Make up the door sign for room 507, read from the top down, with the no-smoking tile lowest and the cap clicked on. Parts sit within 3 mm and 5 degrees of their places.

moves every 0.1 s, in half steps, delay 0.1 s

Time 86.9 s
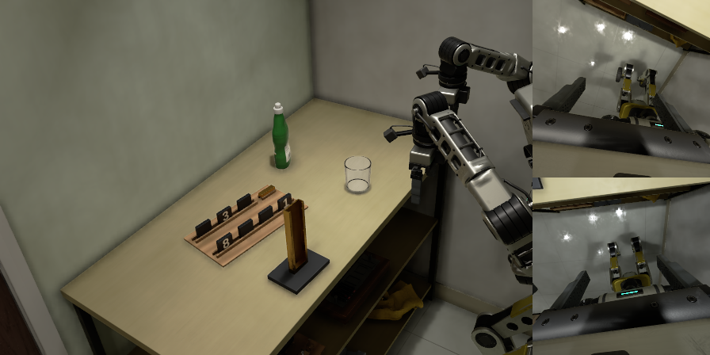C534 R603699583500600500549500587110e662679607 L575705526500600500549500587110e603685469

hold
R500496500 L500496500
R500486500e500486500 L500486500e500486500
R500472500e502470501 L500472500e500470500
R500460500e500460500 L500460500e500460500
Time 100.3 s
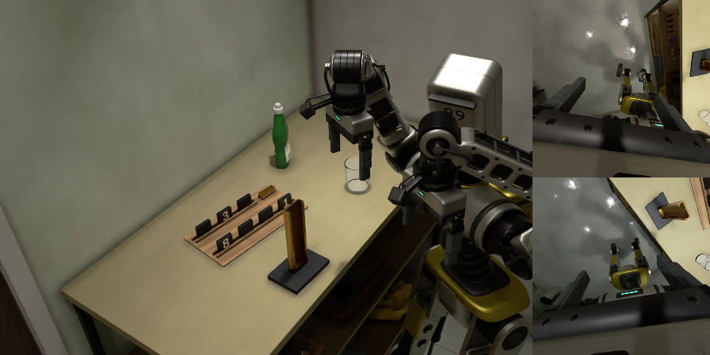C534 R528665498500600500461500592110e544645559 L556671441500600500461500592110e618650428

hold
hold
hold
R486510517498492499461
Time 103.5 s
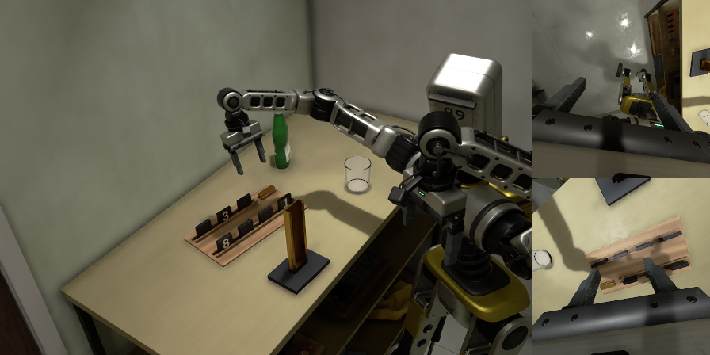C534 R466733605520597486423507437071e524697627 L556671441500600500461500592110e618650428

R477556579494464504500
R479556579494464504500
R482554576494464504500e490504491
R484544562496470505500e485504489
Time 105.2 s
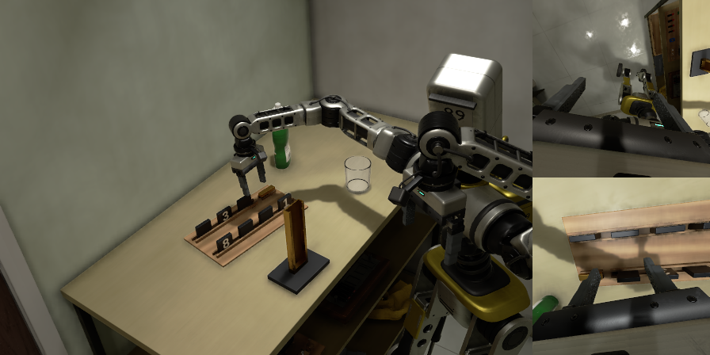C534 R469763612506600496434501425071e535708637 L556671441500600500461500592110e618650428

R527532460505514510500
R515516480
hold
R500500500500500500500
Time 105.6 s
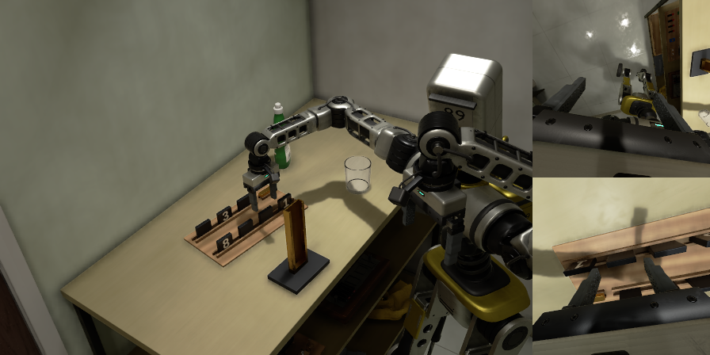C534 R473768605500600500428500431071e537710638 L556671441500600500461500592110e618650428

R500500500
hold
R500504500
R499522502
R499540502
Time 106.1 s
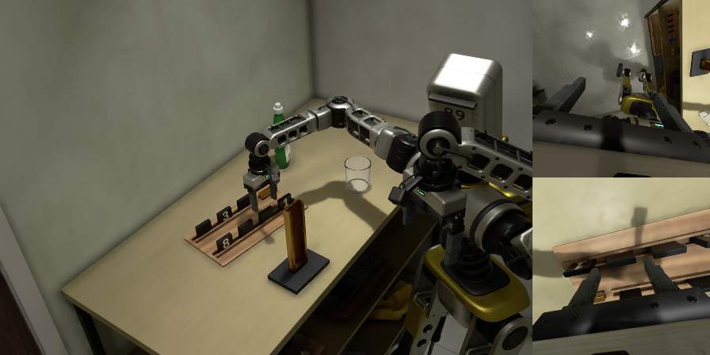C534 R473770605500600500428500431071e537710638 L556671441500600500461500592110e618650428

R500546500
R498540499
R500524500
hold
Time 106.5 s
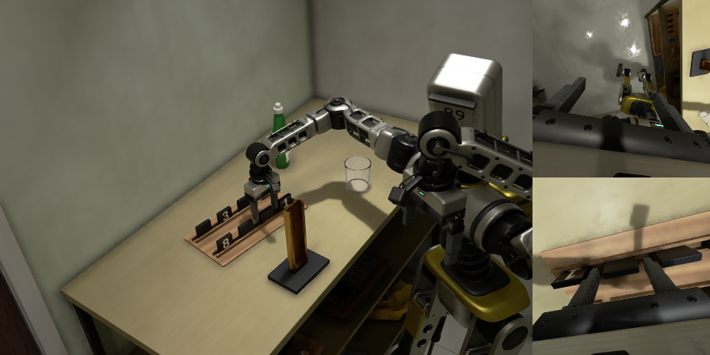C534 R473778605500600500428500431071e536710638 L556671441500600500461500592110e618650428

hold
hold
R500500500500500500460
R500500500500500500460
R500500500500500500460
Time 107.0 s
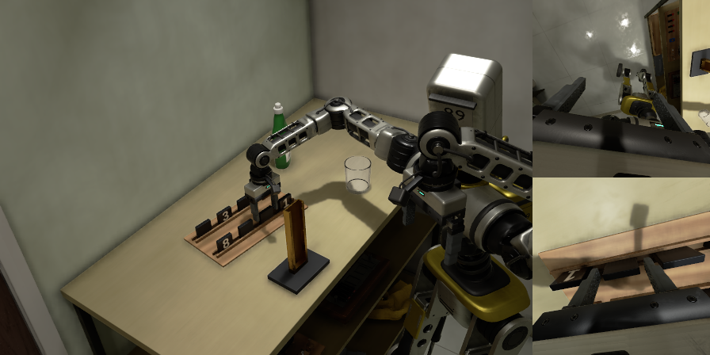C534 R473778605500600500428500431054e536710638 L556671441500600500461500592110e618650428

R500500500500500500490
R500500500500500500490
R500500500500500500490
R500494500
R500472500500502500500
R499450497500506500500
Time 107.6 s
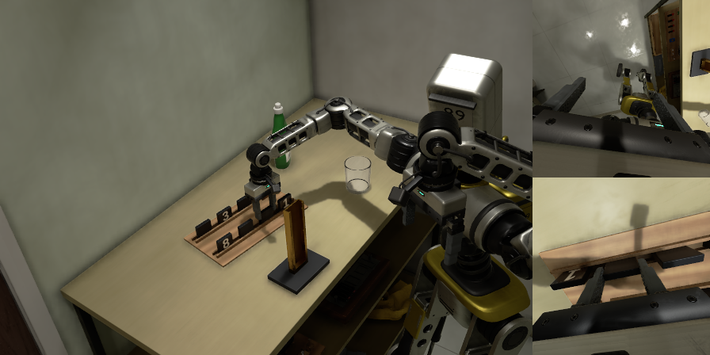C534 R473776605500600500428500431054e537710638 L556671441500600500461500592110e618650428

R501450490501518498500
R503462484501530498500
R502470480499536497500
R503472478499538497500
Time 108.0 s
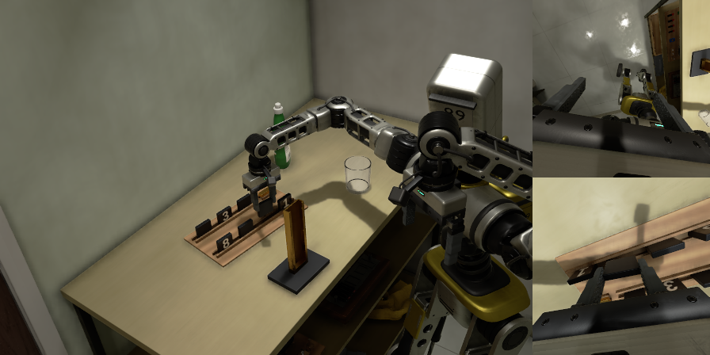C534 R474767602501600500416501446054e536709638 L556671441500600500461500592110e618650428

R505470477499538497500
R505470477501538498500
R503472478500538500500
R503474478499538497500e494488494
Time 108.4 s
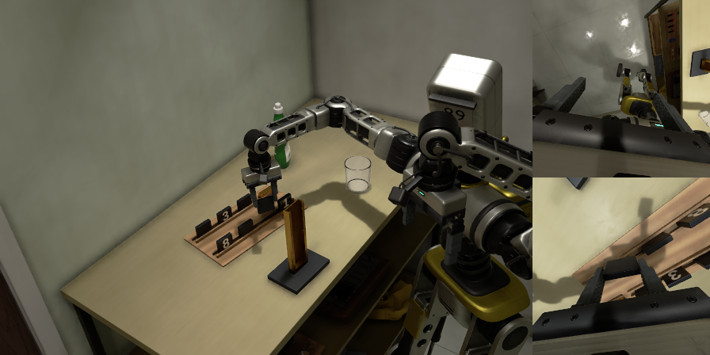C534 R474761597502600499404501472054e535708637 L556671441500600500461500592110e618650428

R505474477499538497500e490486491
R505474477501538498500e492488493
R505476477501538498500
R504476476499538497500
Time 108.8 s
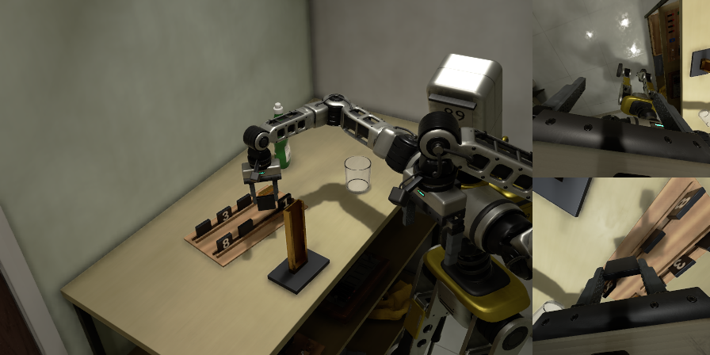C534 R476755592503600498400503500054e533706635 L556671441500600500461500592110e618650428

R504474476501538498500
R505474477501538498500
R505474477500538500500
R505476477500538500500
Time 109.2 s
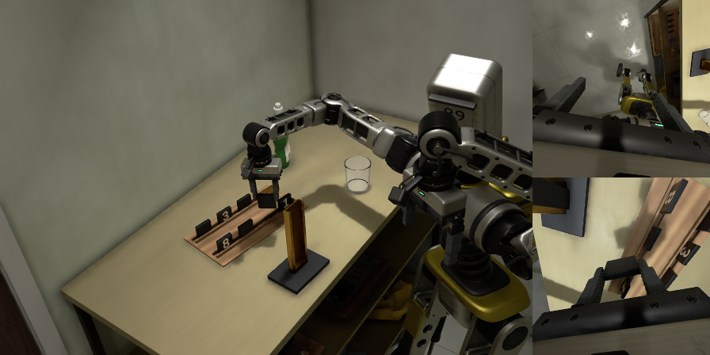C534 R477750587503600497404504528054e531704634 L556671441500600500461500592110e618650428

R504476476501536498500
R504474476501538498500
R505474477501538498500
R507474477501538498500
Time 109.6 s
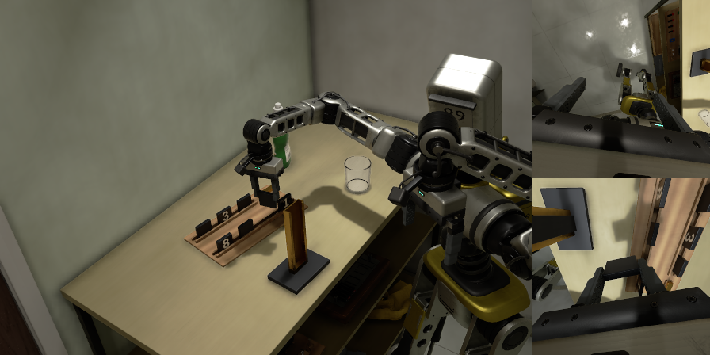C534 R478744582503600497415504553054e528702632 L556671441500600500461500592110e618650428

R505476477501538498500
R505476477501538498500e494480492
R507476477500538500500
R507474479500538500500
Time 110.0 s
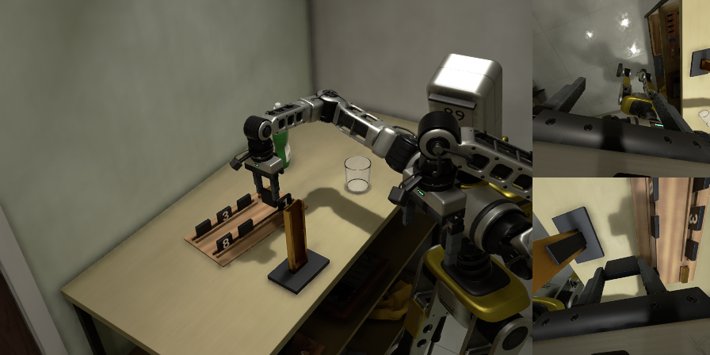C534 R479739577503600497434505575054e527698630 L556671441500600500461500592110e618650428

R507474479501538498500
R507474477501538498500
R507476477503538499500
R507476477503538499500
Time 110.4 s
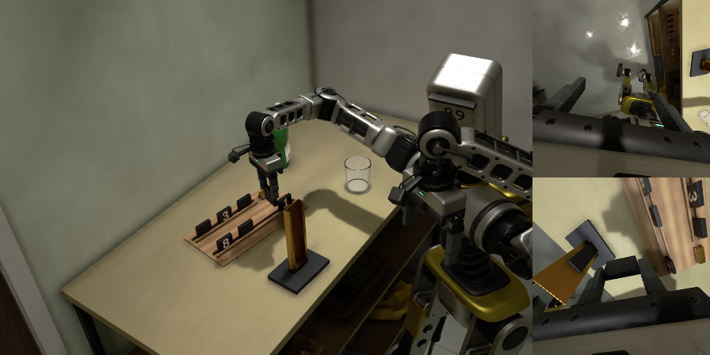C534 R480734573503600497457504590054e525696627 L556671441500600500461500592110e618650428

R507476477500538500500
R509476478500538500500
R509476478502538501500
R509476478503538499500
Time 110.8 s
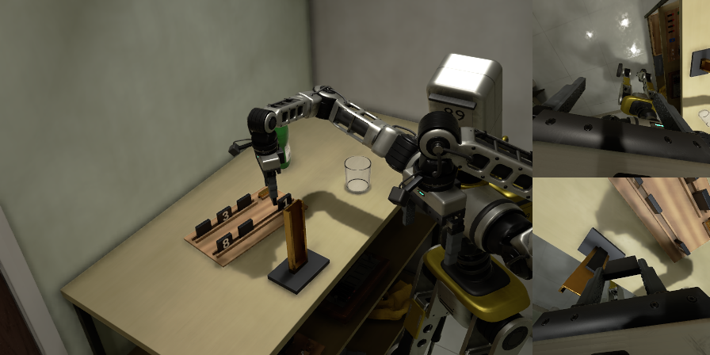C534 R482729568502600497484503599054e523693625 L556671441500600500461500592110e618650428

R511476478503536499500
R511476478500538500500e497478489
R512478476500538500500
R512478476502538501500
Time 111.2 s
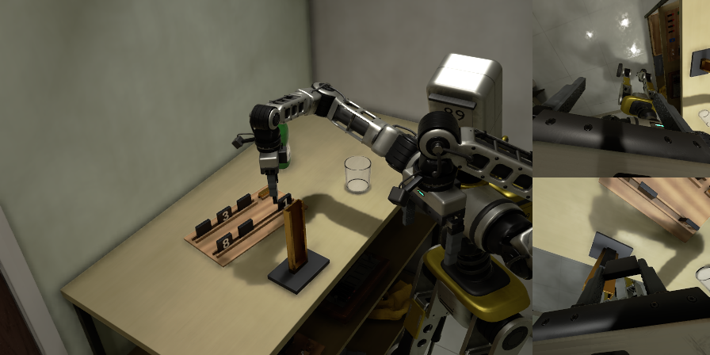C534 R485723563502600497512502599054e522689622 L556671441500600500461500592110e618650428

R514478475502538501500
R514478475502538501500
R514480475502538501500
R516482476500538500500
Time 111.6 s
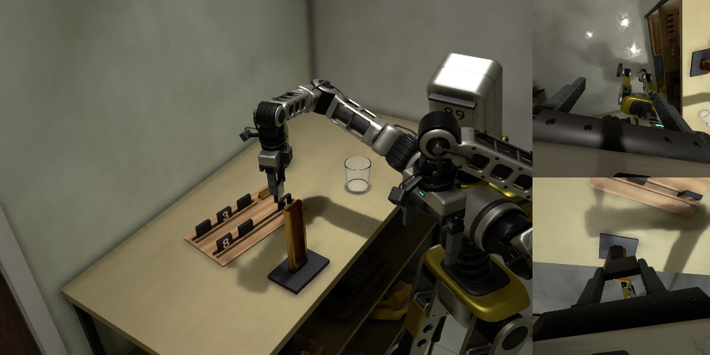C534 R488719558501600499539501592054e521685619 L556671441500600500461500592110e618650428

R517482474500538500500
R517484474502536501500e501474484
R514486477502530501500
R511490485500522500500
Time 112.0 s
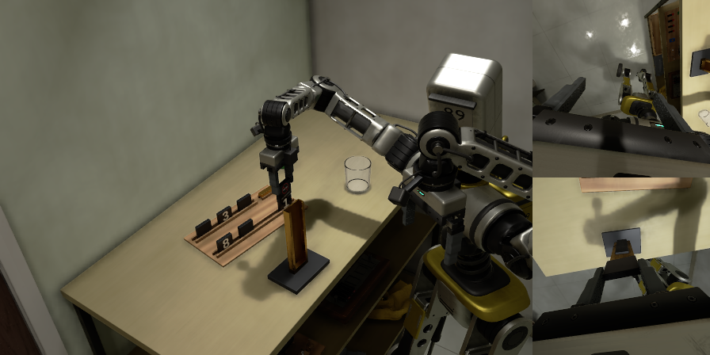C534 R491716552500600500561500579054e521680615 L556671441500600500461500592110e618650428

R507496492500512500500
hold
R500500500
hold
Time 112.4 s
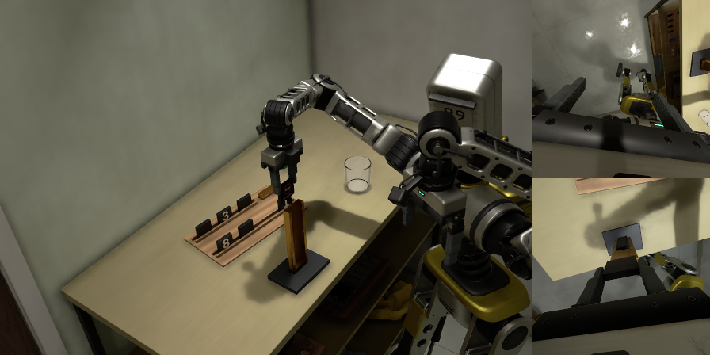C534 R492715551500600500566500576054e521680615 L556671441500600500461500592110e618650428

R500500500500500500506
R511506493
R519512485
R522514484499500497500
R516516488
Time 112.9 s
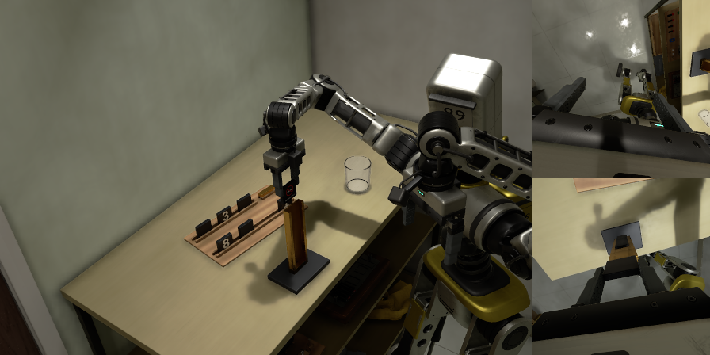C534 R494717550500600500566500575054e520680614 L556671441500600500461500592110e618650428

R508518494
R503518499
R500520500
R500524500
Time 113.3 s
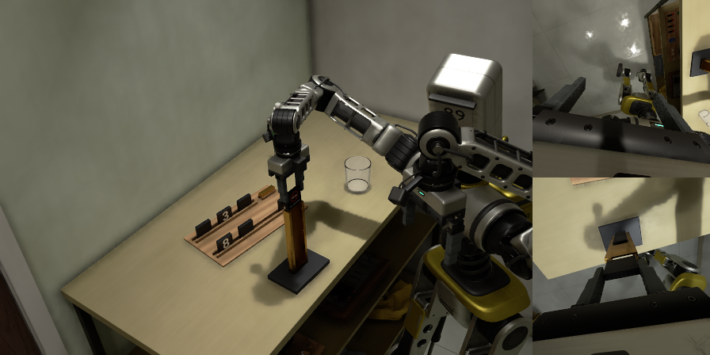C534 R496720548501600499566500575054e520681615 L556671441500600500461500592110e618650428

R500532500
R500534500
R500522500
hold
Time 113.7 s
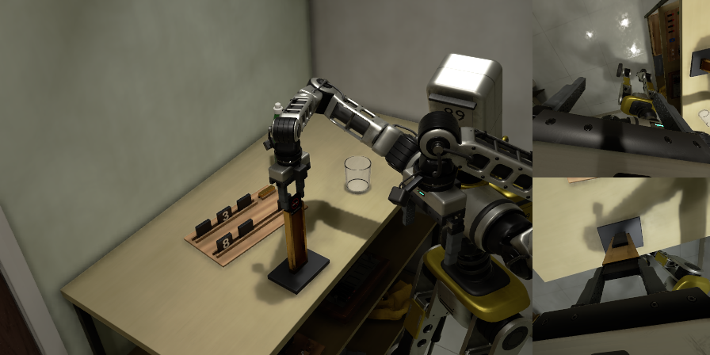C534 R496727548501600499566500575054e519684616 L556671441500600500461500592110e618650428

hold
hold
R500500500500500500518
hold
hold
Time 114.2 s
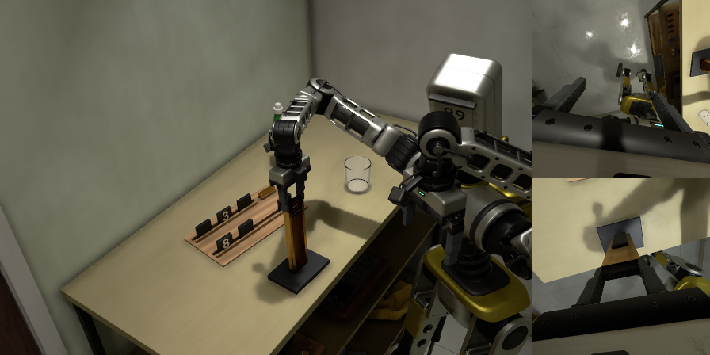C534 R496727548501600499566500575070e519684616 L556671441500600500461500592110e618650428

hold
R494490504
R487474513
R470476528
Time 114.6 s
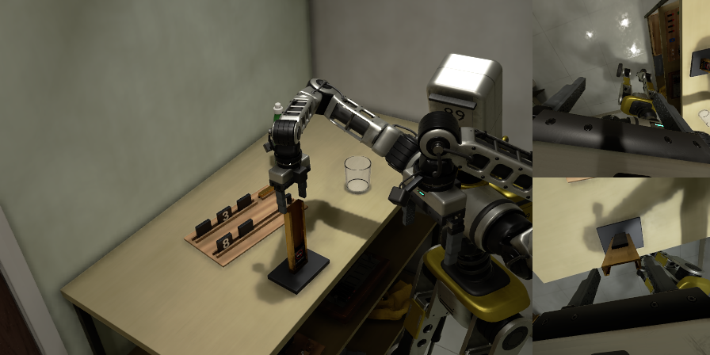C534 R495726549501600499566500575072e520683616 L556671441500600500461500592110e618650428

R446498550502502501500e509510518
R433526565502504501500e509522524
R435548565e507532525
R441562559500504500500e505536523
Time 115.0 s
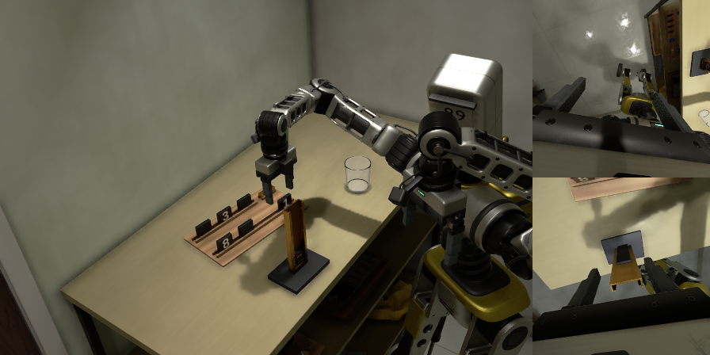C534 R484727560501600500567500574072e521688620 L556671441500600500461500592110e618650428

R446570556500504500500e503534518
R449572553500504500500e503530516
R451574554500504500500
R453576554501504503500
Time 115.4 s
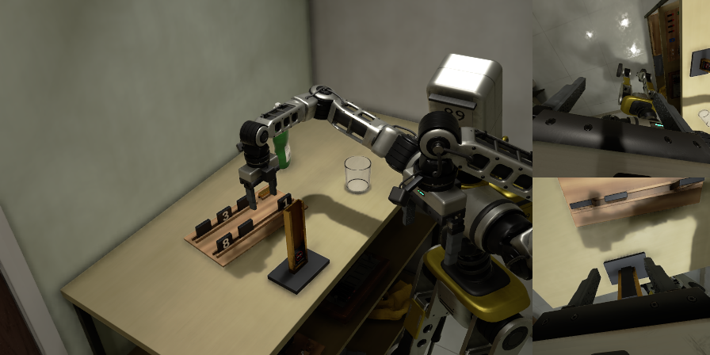C534 R473742572502600499569499573072e522694624 L556671441500600500461500592110e618650428

R453578554501504503500
R456576553
R458576554499504502500
R464568547
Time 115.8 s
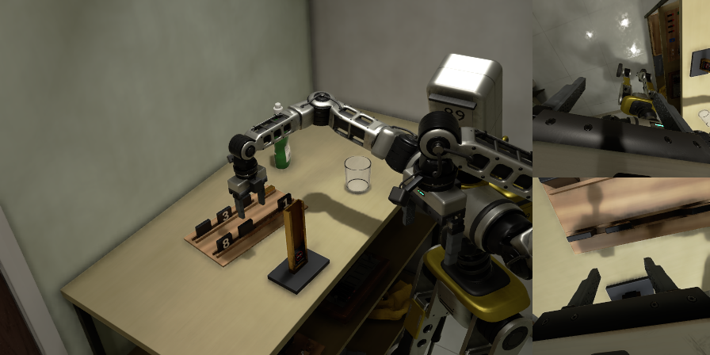C534 R463758583501600500571499571072e521700625 L556671441500600500461500592110e618650428

R471552537501502503500
R482532524
R493514510500502500500
hold
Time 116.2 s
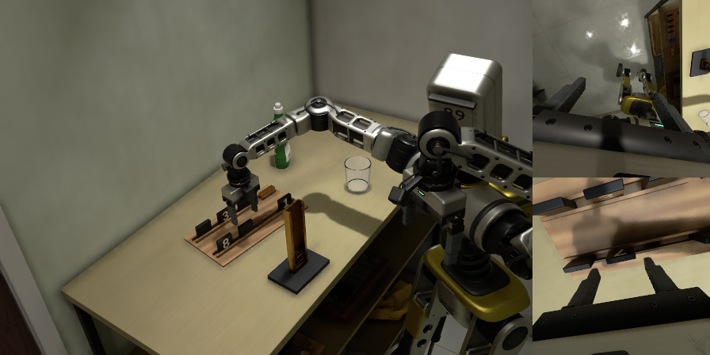C534 R458768590500600500572500570072e520703624 L556671441500600500461500592110e618650428

hold
hold
hold
R498520499e499500497
R498540499e494504494
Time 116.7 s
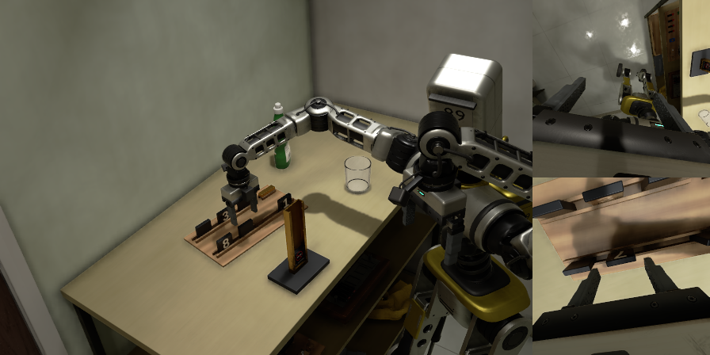C534 R458769590500600500572500569072e520703624 L556671441500600500461500592110e618650428

R500548500e494506494
R500542500
R500526500
hold
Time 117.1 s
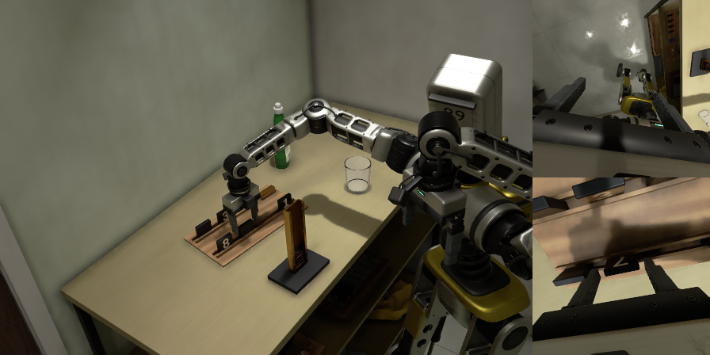C534 R458778590500600500572500569072e519704623 L556671441500600500461500592110e618650428

R500500500
hold
R500500500500500500460
R500500500500500500460
R500500500500500500460
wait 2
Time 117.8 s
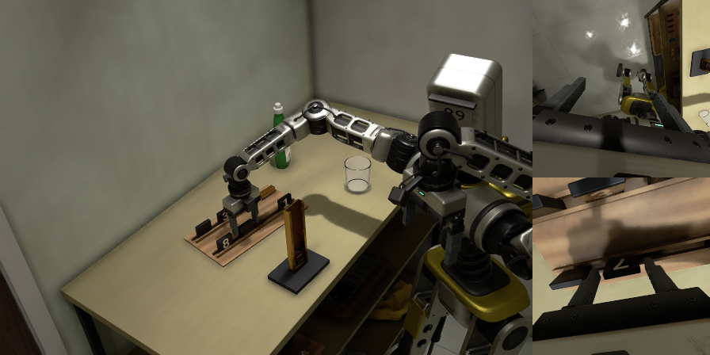C534 R458778590500600500572500569063e519704623 L556671441500600500461500592110e618650428

R500500500500500500460
R500500500500500500490
R500500500500500500490
R500494500500500500490
R500472500500498500500
R501450498500494500500
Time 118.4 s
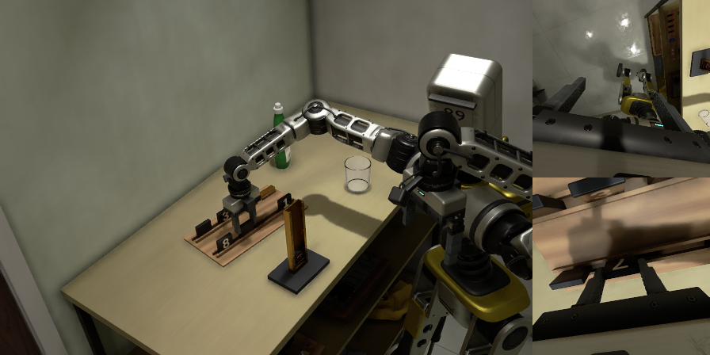C534 R458777590500600500572500569054e519704623 L556671441500600500461500592110e618650428

R504446495500482500500
R507456490500470500500
R510466489500462500500
R511468487500462500500
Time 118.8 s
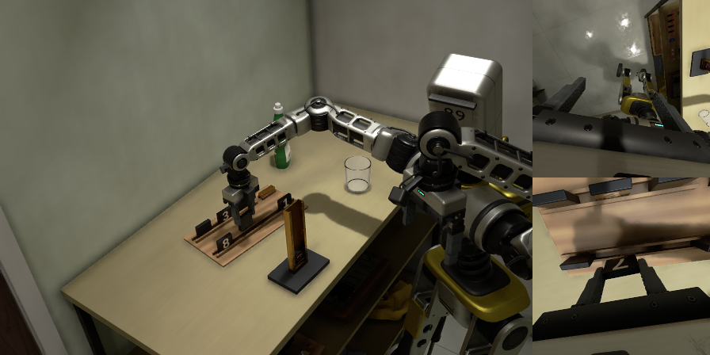C534 R459766588500600500557500582054e521702625 L556671441500600500461500592110e618650428

R511466487500462500500
R511464487501462498500
R511466487501462498500
R511468485500462500500e501486498
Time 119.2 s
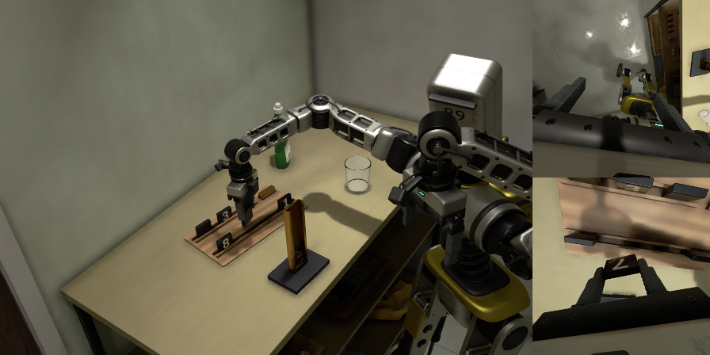C534 R461760586500600500535500594054e521700625 L556671441500600500461500592110e618650428

R513470485500462500500
R513470485500462500500
R514470483501462498500
R512470483501462498500
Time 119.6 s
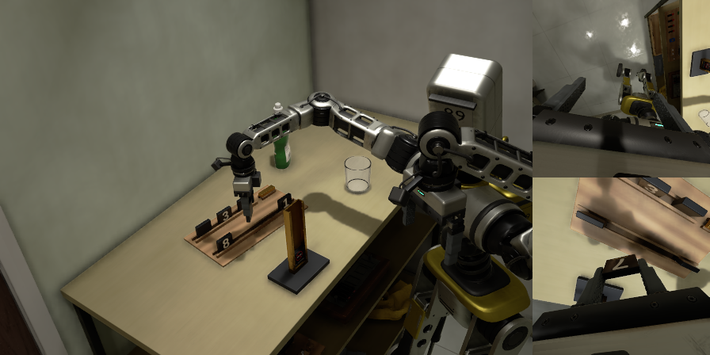C534 R464753583500600500507500600054e522698625 L556671441500600500461500592110e618650428

R512470483500462500500
R514468483500462500500
R515470486500462500500
R514470483500462500500
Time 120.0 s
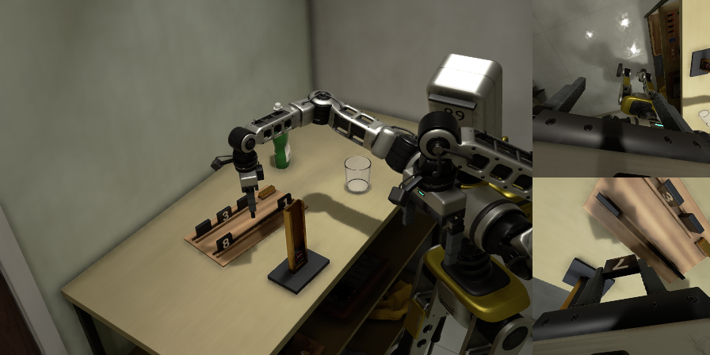C534 R466747579501600501479500598054e522697624 L556671441500600500461500592110e618650428

R514470483500462500500
R514470483501462498500e501484496
R516472484501462498500
R516470484500462500500
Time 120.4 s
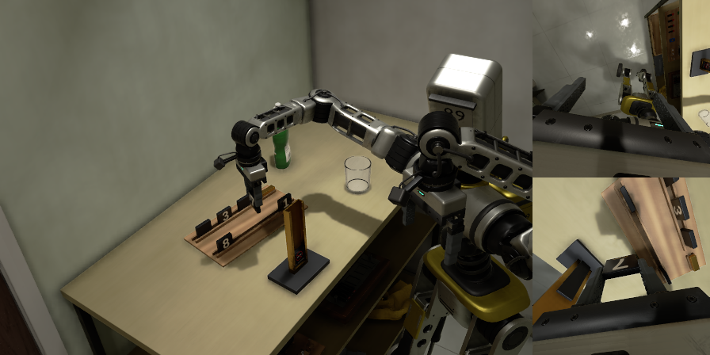C534 R469740576501600501452500588054e522694624 L556671441500600500461500592110e618650428

R516470482500462500500
R514470483500462500500
R514472483500462500500
R516472482500462500500
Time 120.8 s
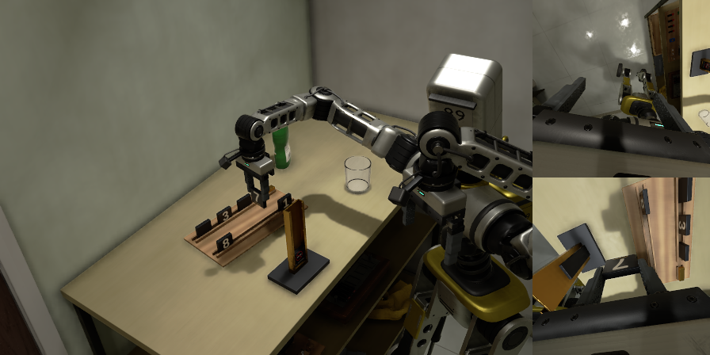C534 R473734572500600501429499571054e521693623 L556671441500600500461500592110e618650428

R518474483500462500500
R516474482500462500500
R516474482500462500500e500484494
R516472482501462498500
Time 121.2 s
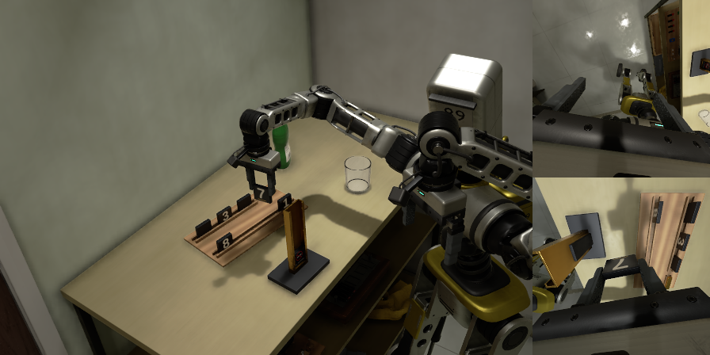C534 R476728568500600501412499548054e521690621 L556671441500600500461500592110e618650428

R518474483501462498500
R518476483500462500500
R519476481500462500500
R519476481500462500500
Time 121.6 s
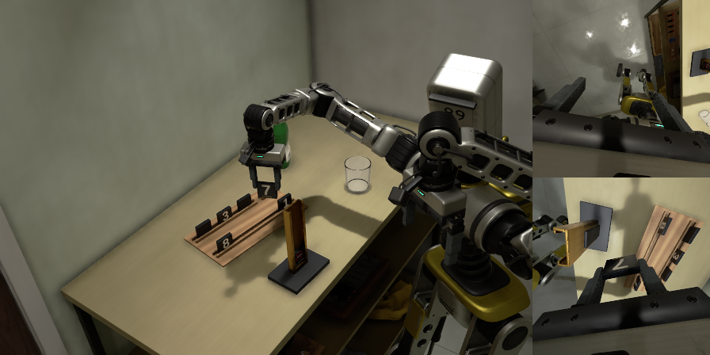C534 R480723565500600501402500521054e521688620 L556671441500600500461500592110e618650428

R519478481500462500500
R519480479500462500500
R522482478500462500500e499488491
R522484478500462500500e501486492
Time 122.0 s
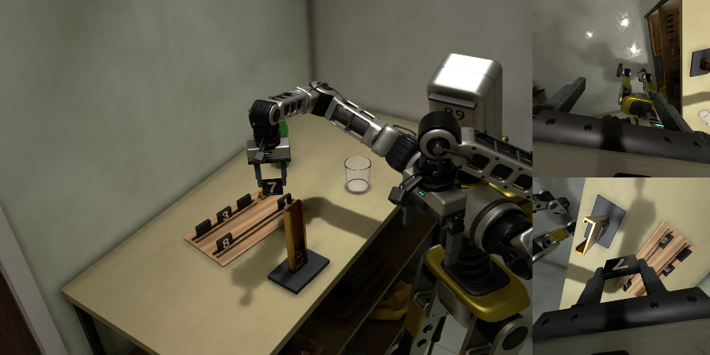C534 R484718560499600501400500493054e520686618 L556671441500600500461500592110e618650428

R524486478498462499500
R524490476499462497500
R525494474501462498500
R528496473500462500500
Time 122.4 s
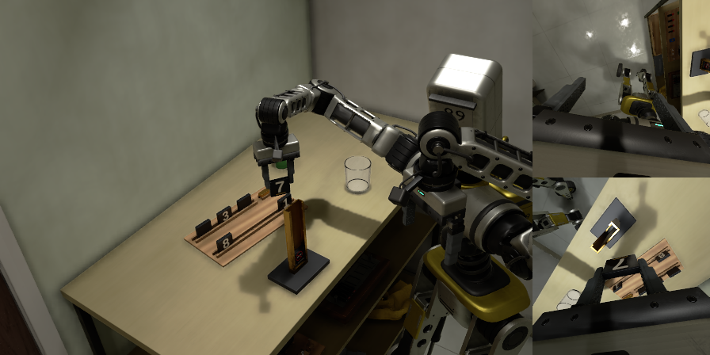C534 R489715555500600501406500465054e519684616 L556671441500600500461500592110e618650428

R528500473498462499500
R530502472498462499500
R530504472500462500500
R528502471500464500500e495490488
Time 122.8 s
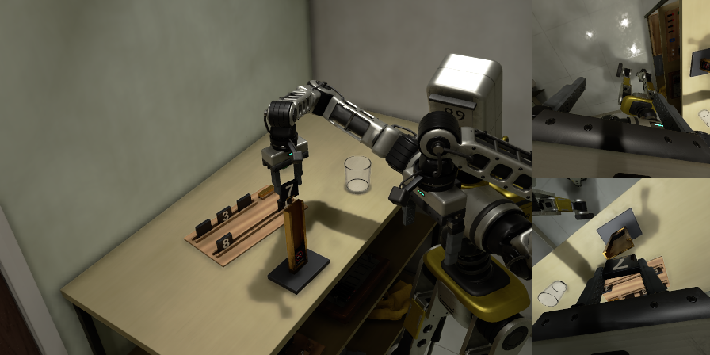C534 R496716549500600500420500440054e518684614 L556671441500600500461500592110e618650428

R524502476499470497500e497490489
R518502483498478499500
R509502492500488500500
hold
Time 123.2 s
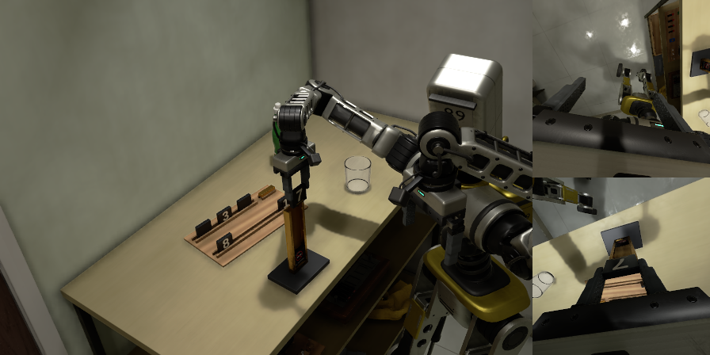C534 R500716545500600500434500425054e517682612 L556671441500600500461500592110e618650428

hold
R491504508500500500506
R482508515501498503500
R480510517
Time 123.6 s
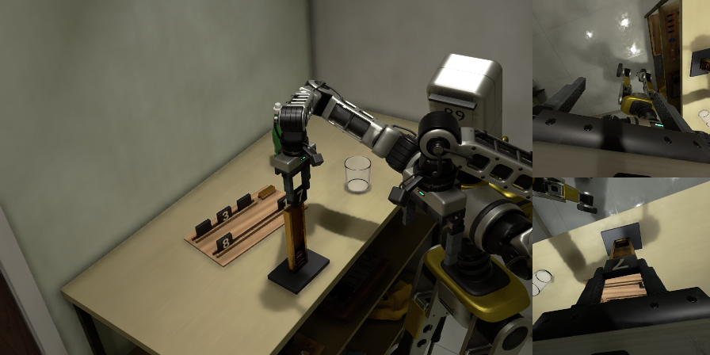C534 R499717546499600500435500424054e517683613 L556671441500600500461500592110e618650428

R485510514
R491514508
R497518501
R500522500
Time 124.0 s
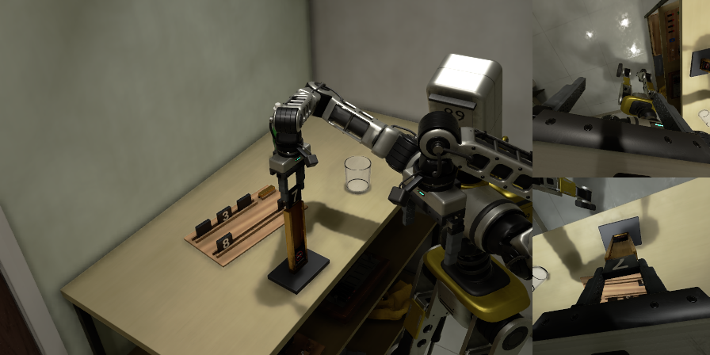C534 R496719548499600501435500424054e517685614 L556671441500600500461500592110e618650428

R500524500
R500532500
R501532498
R501522498
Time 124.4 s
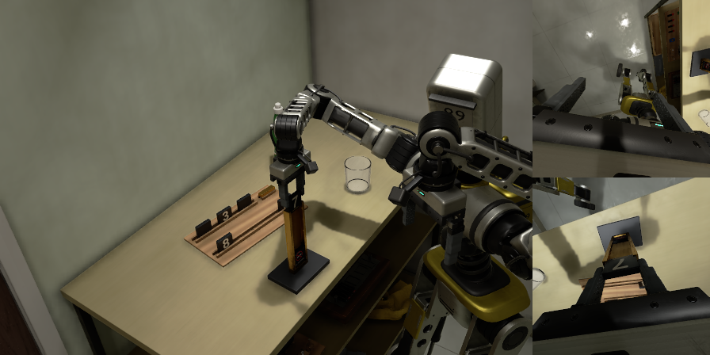C534 R496725548499600501435500424054e517688615 L556671441500600500461500592110e618650428

hold
hold
hold
R500498500500500500518
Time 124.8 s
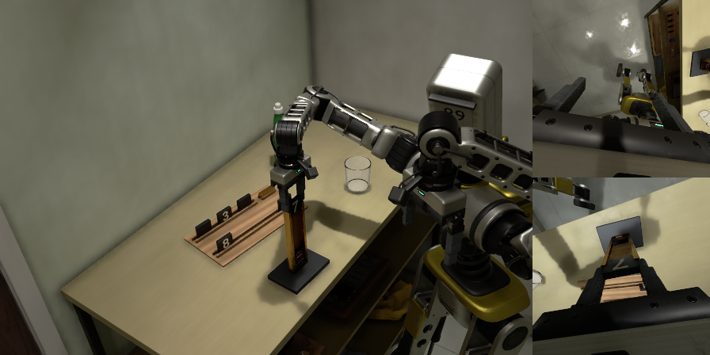C534 R496727548499600501435500424054e517688615 L556671441500600500461500592110e618650428

hold
hold
R500500500
R492492504
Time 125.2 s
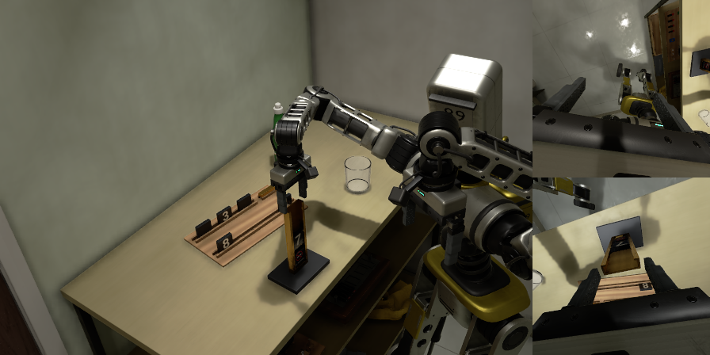C534 R496727548499600501435500424072e517688615 L556671441500600500461500592110e618650428

R479478512501500503500
R453482527505500504500e504492501
R425504543508502507500
R409528553508504507500
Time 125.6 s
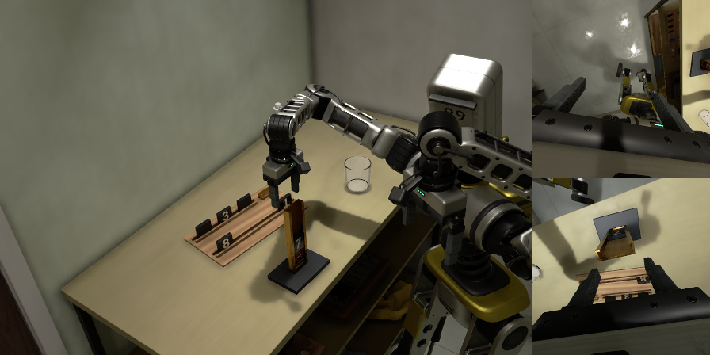C534 R487724554496600504434501425072e517688615 L556671441500600500461500592110e618650428

R407544554508504509500
R407552554508504509500
R409556553510502509500
R412558552510502509500e490514493
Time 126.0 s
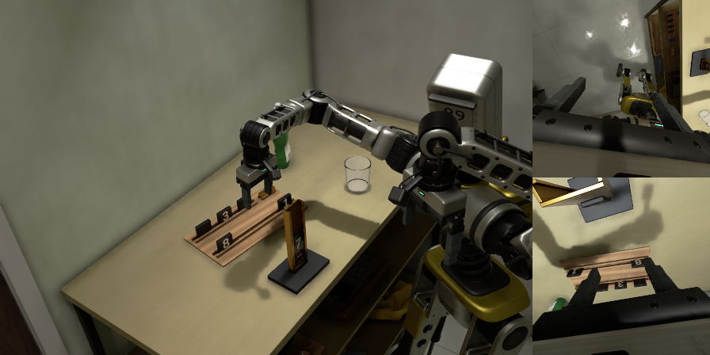C534 R465736566490599511432502426072e516693616 L556671441500600500461500592110e618650428

R412560552508504509500e490512491
R414560552507504511500
R416562553507504511500
R415562555509502511500
